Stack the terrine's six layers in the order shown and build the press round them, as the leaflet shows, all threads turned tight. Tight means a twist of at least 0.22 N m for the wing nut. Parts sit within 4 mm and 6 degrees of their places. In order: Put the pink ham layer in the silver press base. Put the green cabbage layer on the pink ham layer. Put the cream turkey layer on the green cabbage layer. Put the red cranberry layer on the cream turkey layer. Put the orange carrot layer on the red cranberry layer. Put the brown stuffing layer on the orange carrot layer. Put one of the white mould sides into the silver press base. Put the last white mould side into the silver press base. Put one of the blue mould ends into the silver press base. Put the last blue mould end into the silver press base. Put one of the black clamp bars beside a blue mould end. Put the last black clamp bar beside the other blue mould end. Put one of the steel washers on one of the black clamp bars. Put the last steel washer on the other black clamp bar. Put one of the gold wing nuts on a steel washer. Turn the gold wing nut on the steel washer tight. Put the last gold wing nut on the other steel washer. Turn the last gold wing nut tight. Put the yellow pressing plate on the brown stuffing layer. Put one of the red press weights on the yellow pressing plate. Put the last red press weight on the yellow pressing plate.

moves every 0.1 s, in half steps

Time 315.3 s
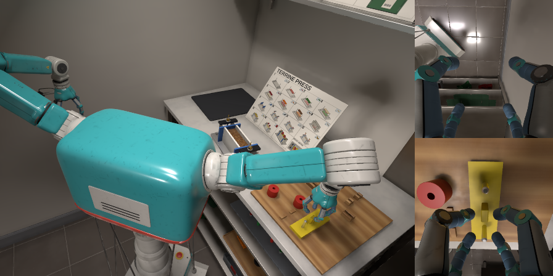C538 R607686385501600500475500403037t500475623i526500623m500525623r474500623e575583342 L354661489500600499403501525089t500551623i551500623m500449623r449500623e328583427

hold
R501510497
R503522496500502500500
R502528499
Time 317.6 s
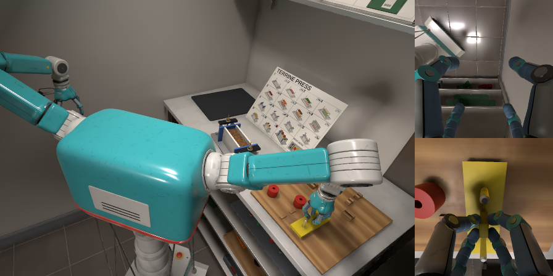C538 R608693384500600500475500403015t500486623i515500623m500514623r485500622e579586345 L354661489500600499403501525089t500551623i551500623m500449623r449500623e328583427

R494448510
R487436522502498499500
R470440551500482500500
R453450580500464500500
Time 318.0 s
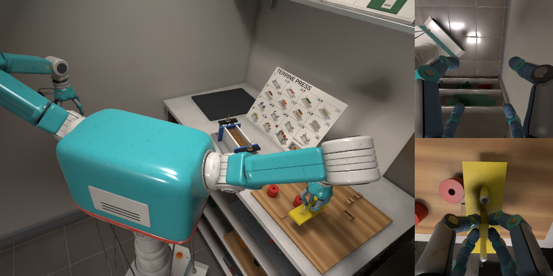C538 R604681390501600500480500402015t500486623i515500623m500514623r485500622e574582343 L354661489500600499403501525089t500551623i551500623m500449623r449500623e328583427

R444458598500456500500
R441462604500458500500
R439464605500458500500
R439464605500458500500
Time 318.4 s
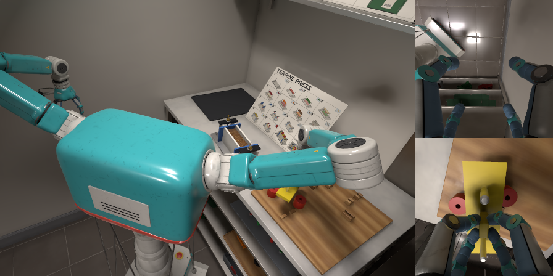C538 R592673412501600500512500401015t500486623i515500623m500514623r485500622e582588348 L354661489500600499403501525089t500551623i551500623m500449623r449500623e328583427

R439464605500458500500i486500493m499487493r510500495
R439464605501460502500
R439464605501460502500e571624612
R439466605500458500500e549612637
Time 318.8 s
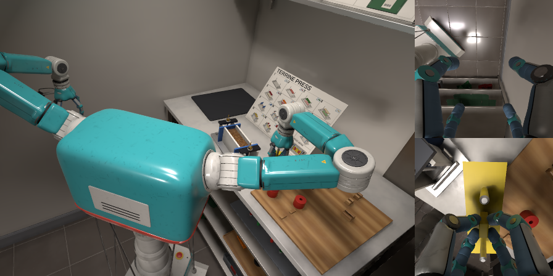C538 R577665438500600500545500411015t500486623i515500623m500514623r485500622e598611366 L354661489500600499403501525089t500551623i551500623m500449623r449500623e328583427

R437464606500458500500e522582650
R437464606500458500500e501556648
R436466604500458500500e482514637
R436466604500458500500e467482629
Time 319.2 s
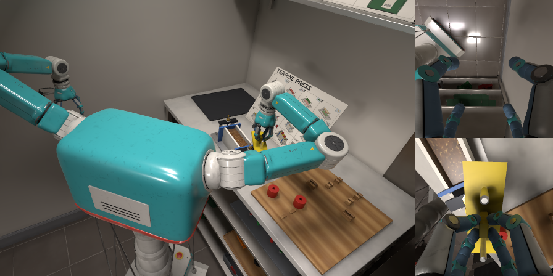C538 R564659461500600499570499429015t500486623i514500623m500514623r485500622e599623397 L354661490500600499403501525089t500551623i551500623m500449623r449500623e328583427

R436464604500458500500m499487493e458464616
R436468604501458502500m499487493e449460607
R441488600503460501500m499487493e446482597
R447514590502464499500m499487493e447506585
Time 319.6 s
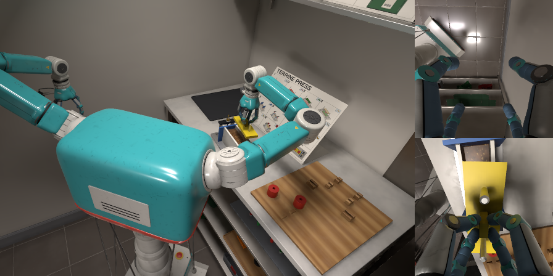C538 R550655483500600499589500454015t500486623i514500623m500514623r485500622e589617421 L354661490500600499403501525089t500551623i551500623m500449623r449500623e328583427

R465548556502478499500m498487493e469524549
R486568521m498487493r510500496
R498560501m498487493
R501540497501500502500m498487493
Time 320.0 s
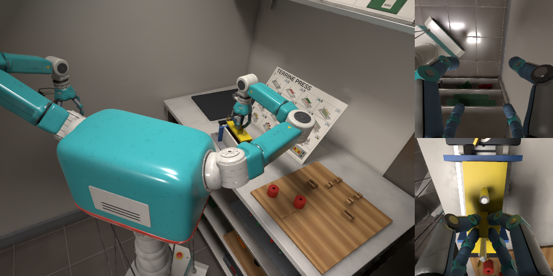C538 R547668489500600499591500459015t500486623i514500623m500514623r485500623e584622428 L354661489500600499403501525089t500551623i551500623m500449623r449500623e328583427

R499520498m498487493
Rt500510495m498487493
Rm498487493
Rm498487493
R499496498m498487493
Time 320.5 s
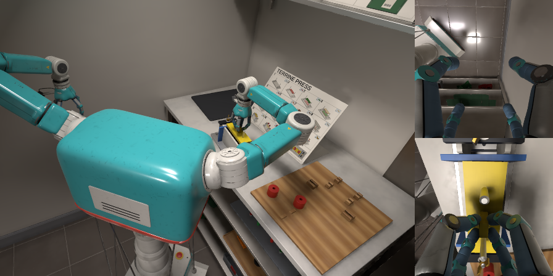C538 R547670488500600499591500459015t500486623i514500623m500514623r485500623e585624428 L354661490500600499403501525089t500551623i551500623m500449623r449500623e328583427

R499500498501498502500m498487493
R499504498m498487493
R499506498m498487493
R499508498m498487493
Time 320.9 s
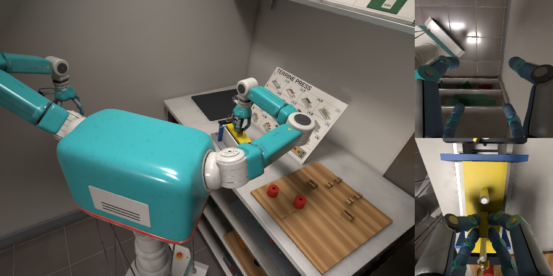C538 R547671488499600500592501460015t500486623i514500623m500514623r485500623e585625427 L354661490500600499403501525089t500551623i551500623m500449623r449500623e328583427

R499508498m498486493
R499506498m498486493
R500506500i487501493m498486493
R500506500i487501493m498486493
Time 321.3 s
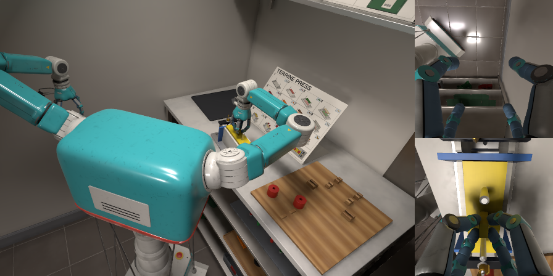C538 R547674488499600500592501460015t500486623i514500623m500514623r485500623e585626427 L354661490500600499403501525089t500551623i551500623m500449623r449500623e328583427

R499506498i487501493m497486493
R499506498i487501493m497486493
R499506498i487501493m497486493r510501495
R499506498i487501493m497486493r510501495
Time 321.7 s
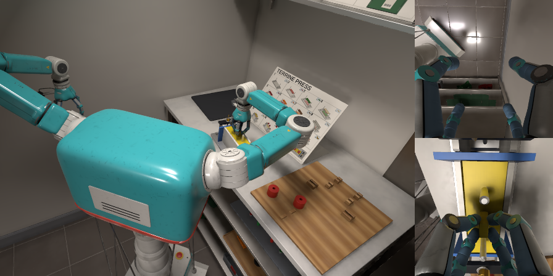C538 R547676488499600500592501460015t500486623i514500623m500514623r485500623e585627427 L354661490500600499403501525089t500551623i551500623m500449623r449500623e328583427

Rm497486493
Rm497486493r509501496
Rm497486493r509501496
Rm497486493
R502500499t500508496i490501495m498489495r507500497
Rt500503499i497500499m499496499r503500499
Rt500499500i501500500m500501500r499500500
R499498498t500498500i502500500m500502500r498500500
Rt500497500i503500500m500503500r497500500
Rt500496500i504500500m500504500r496500500
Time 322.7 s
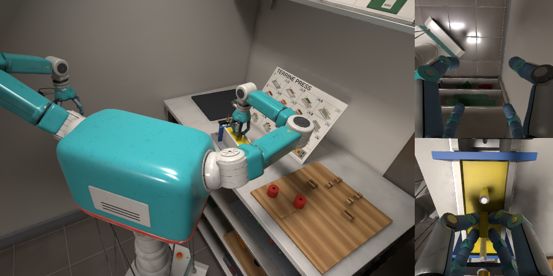C538 R547677488499600500592501460019t500483623i517500623m500516623r483500623e585627427 L354661490500600499403501525089t500551623i551500623m500449623r449500623e328583427

Rt500493500i507500500m500508500r493500500
Rm500506500r495500500
Rt500497500i504500500
Rr499500500
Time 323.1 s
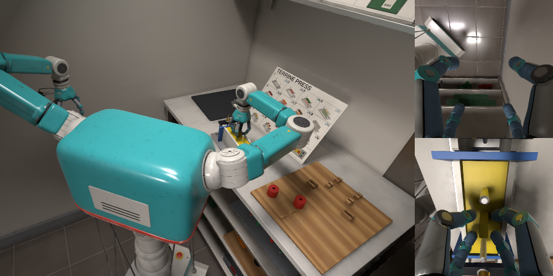C538 R547677488499600500592501460033t500477623i523500623m500523623r477500623e585627427 L354661490500600499403501525089t500551623i551500623m500449623r449500623e328583427

R500494500
R500476500
R500454496t500496500i504500500m500504500r496500500
R507430483t500488500i512500500m500512500r488500500
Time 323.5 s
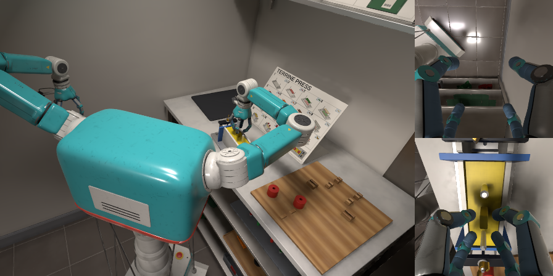C538 R548670488499600500592501460037t500475623i525500623m500525623r475500623e585625427 L354661490500600499403501525089t500551623i551500623m500449623r449500623e328583427

R516424465t500488500m500512500r488500500
R531450433
R546488400
R553510383
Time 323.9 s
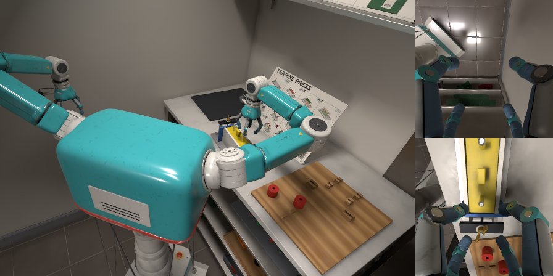C538 R555663472499600500592501460057t500464623i535500623m500535623r465500623e593620415 L354661490500600499403501525089t500551623i551500623m500449623r449500623e328583427

R553520383500498500500
R551522384
R554522385
R554522385497500499500
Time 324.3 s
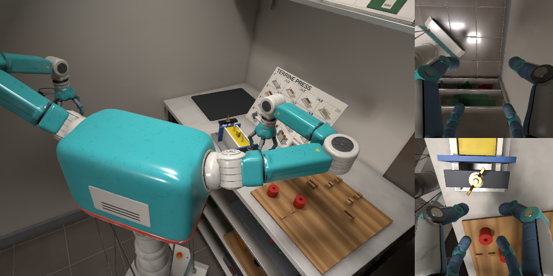C538 R567668447499600500592501461058t500464623i535500623m500536623r464500623e600616386 L354661490500600499403501525089t500551623i551500623m500449623r449500623e328583427

R552524386
R550530387
R549540394
R537558423
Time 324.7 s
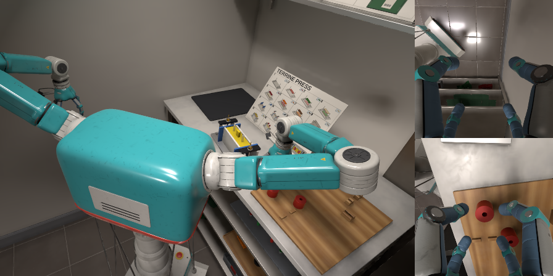C538 R577676423500600500592500461058t500464623i535500623m500536623r464500623e594604358 L354661489500600499403501525089t500551623i551500623m500449623r449500623e328583427

R522574455
R511568481
R504548494
R499522498
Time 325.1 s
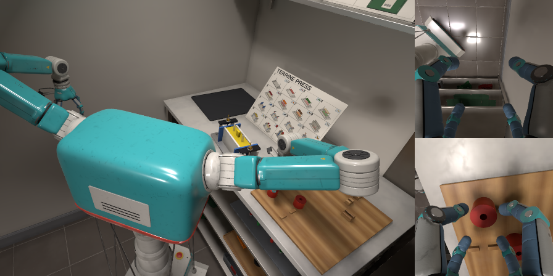C538 R579689419500600499592500461058t500464623i535500623m500536623r464500623e594604356 L354661490500600499403501525089t500551623i551500623m500449623r449500623e328583427

hold
R500498500
hold
R500498500
hold
R500498500
R501498502
hold
